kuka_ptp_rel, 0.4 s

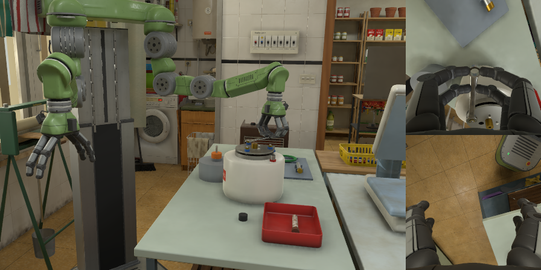R joints 23 -1 78 36 60 -149 -75, 512 -378 207, 0 -1 -100, -38 92 -1, 126, tips 19 -86 139, 18 86 140, -18 86 139, -18 -86 139. L joints 29 12 65 32 129 140 -79, 529 433 182, 1 -5 -100, 100 6 0, 13, tips 18 16 130, 18 -13 130, -18 -11 131, -18 12 131. Torso joints 756. Base. Camera 1479 -674 503, -76 61 -21, 62 78 1

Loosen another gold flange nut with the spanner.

R: PTP_REL {A1 0.02, A2 -0.13, A3 0.12, A4 0.05, A5 0.04, A6 -0.04, A7 0.02}
L: PTP_REL {A1 1.07, A2 -7.54, A3 4.78, A4 4.85, A5 -2.59, A6 3.57, A7 6.51}
L: GRIP(0.0)
L: SET_ring({ring_x 0.0, ring_y -0.8, ring_z -1.8})
